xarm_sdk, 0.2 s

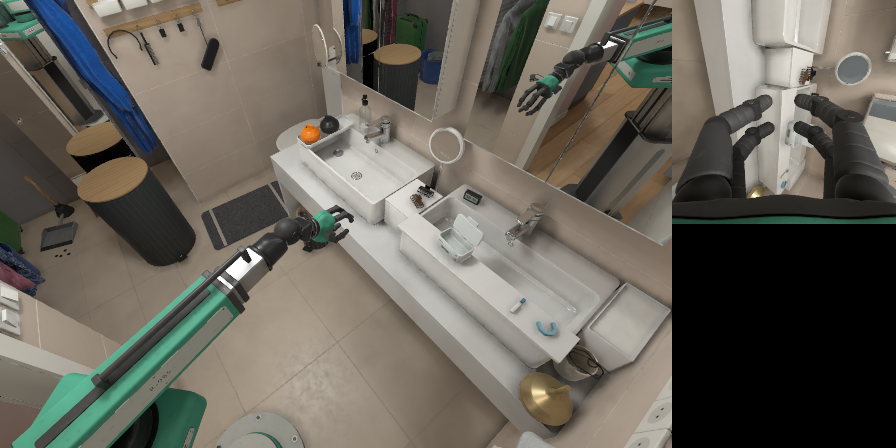R 684 -390 306, 64 -49 -59, 47 -35 81, 24, tips 18 -20 147, 18 20 147, -18 19 146, -18 -20 146. Camera 58 -518 1079, 62 15 -77, 14 -99 -8
arm.set_servo_cartesian([683.8, -389.9, 306.0, 126.1, 0.2, 53.1])
arm.set_gripper_position(160)
arm.move_thumb(18.4, -20.1, 146.8)
arm.move_index(18.4, 19.7, 146.7)
arm.move_middle(-18.4, 19.4, 146.5)
arm.move_ring(-18.4, -20.1, 146.5)

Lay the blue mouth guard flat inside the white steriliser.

arm.set_servo_cartesian([663.7, -433.5, 309.1, 125.6, -4.9, 45.6])
arm.set_gripper_position(163)
arm.move_thumb(18.4, -19.7, 146.2)
arm.move_index(18.4, 20.0, 146.8)
arm.move_middle(-18.4, 19.7, 146.6)
arm.move_ring(-18.4, -19.7, 146.6)
